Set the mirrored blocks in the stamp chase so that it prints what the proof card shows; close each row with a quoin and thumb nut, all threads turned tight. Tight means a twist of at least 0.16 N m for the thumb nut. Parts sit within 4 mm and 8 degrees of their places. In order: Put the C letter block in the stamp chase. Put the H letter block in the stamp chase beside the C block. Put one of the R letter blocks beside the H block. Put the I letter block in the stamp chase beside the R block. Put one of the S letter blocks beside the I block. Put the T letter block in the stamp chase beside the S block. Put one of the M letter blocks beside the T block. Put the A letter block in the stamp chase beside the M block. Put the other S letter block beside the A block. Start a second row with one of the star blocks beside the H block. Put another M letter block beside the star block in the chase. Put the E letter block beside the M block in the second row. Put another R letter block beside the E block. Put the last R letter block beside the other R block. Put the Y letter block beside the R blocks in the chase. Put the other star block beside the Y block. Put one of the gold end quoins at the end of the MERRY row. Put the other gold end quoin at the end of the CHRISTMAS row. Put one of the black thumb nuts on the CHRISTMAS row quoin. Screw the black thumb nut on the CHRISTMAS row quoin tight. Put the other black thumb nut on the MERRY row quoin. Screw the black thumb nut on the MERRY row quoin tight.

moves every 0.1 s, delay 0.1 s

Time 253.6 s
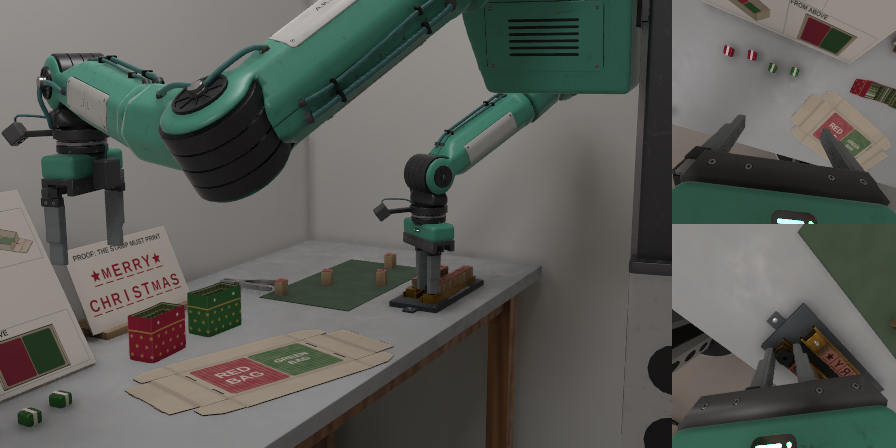C511 R544612668500600500454500589027e613510710 L421564541500600500535500594110e476519466

R503500497500445500500
R504500497500441500500
R504499497500442500500
R504499498500450500500
R503499500500463500489
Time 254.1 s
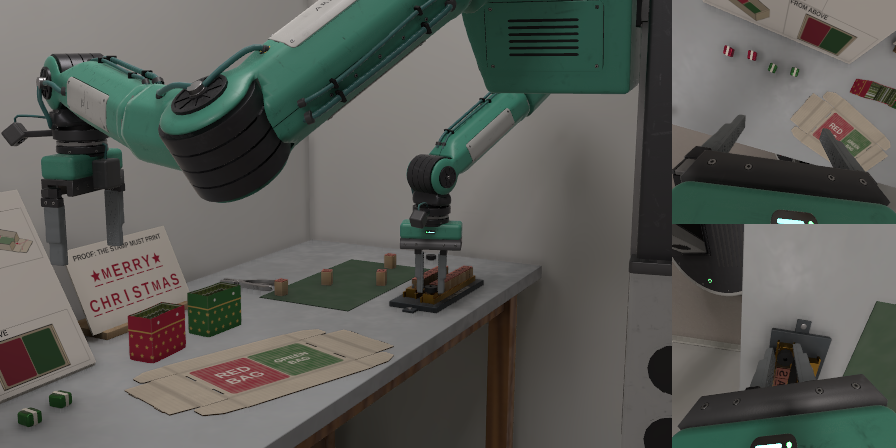C511 R546612667500600500400500509027e609507713 L421564541500600500535500594110e476519466

R501499500500492500500
R500499500500523500500
R498499500500545501500
R497499501500555501494
R498499502500559500500e505507495
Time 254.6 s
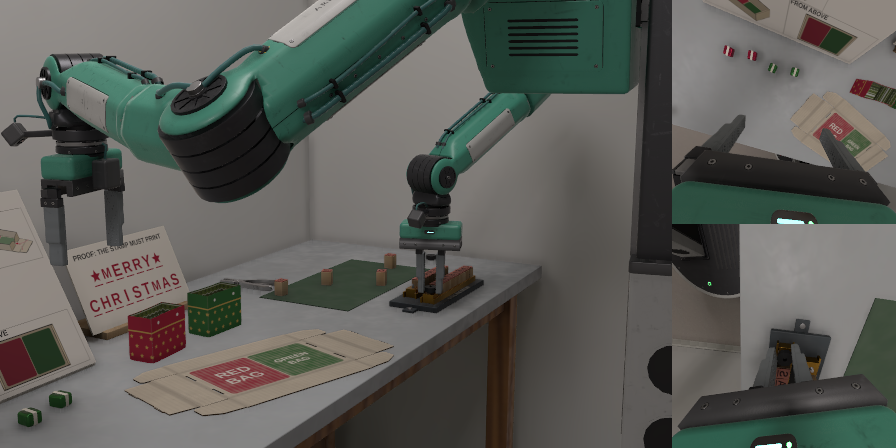C511 R545612667500600500405500532022e610507713 L421564541500600500535500594110e476519466

R498499503500558500500
R499499503500551500500
R500499502500540500500
R501499501500523500500
hold
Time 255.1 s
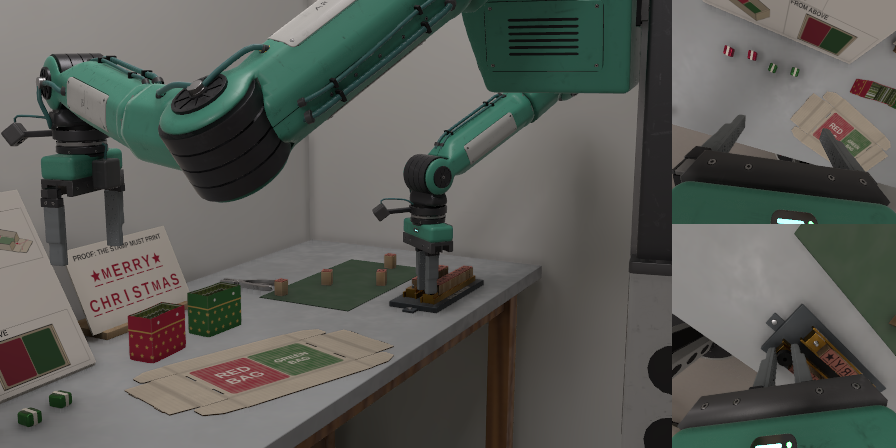C511 R544612669500600500466500594022e613510710 L421564541500600500535500594110e476519466

R501499500500501500500
R501499500500500500500
hold
R501499500500497500510
R502499499500484500505
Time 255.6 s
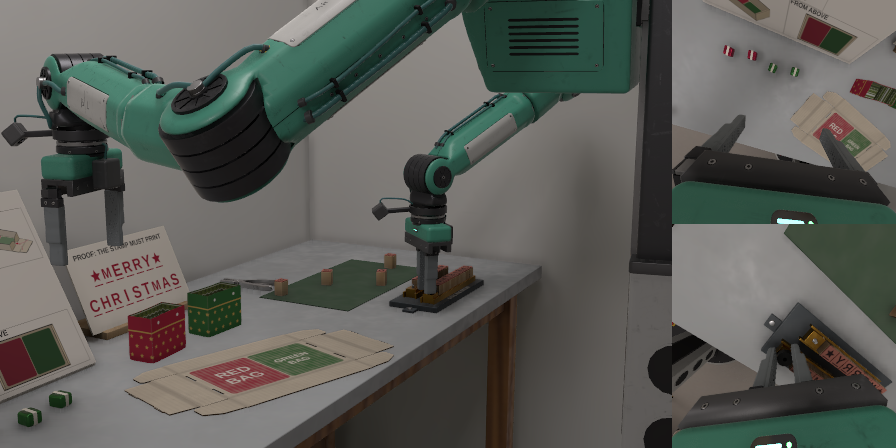C511 R544612669500600500469500595022e614511710 L421564541500600500535500594110e476519466

R502499498500468500500
R503499496500454500500
R504499496501445500500
R504499497501441500500
R504499498500442499500
